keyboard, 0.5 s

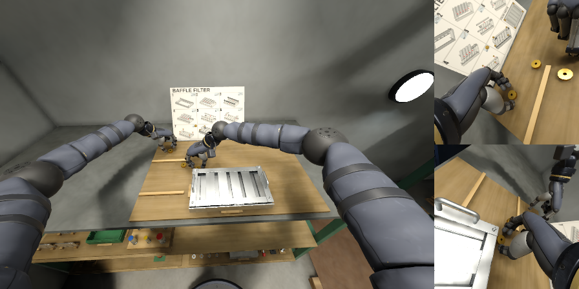R -90 505 442, 0 100 0, -99 0 16, 31, tips 15 24 124, 24 70 126, 6 70 125, -10 40 66, -21 39 60. L -250 505 562, 0 100 0, -63 0 -77, 32, tips 14 -23 125, 24 -70 126, 6 -70 125, -10 -40 66, -22 -39 60. Base. Camera 1401, 0 65 76, 100 0 0

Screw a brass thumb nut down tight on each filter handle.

R> f11 L> d1 f12 s1
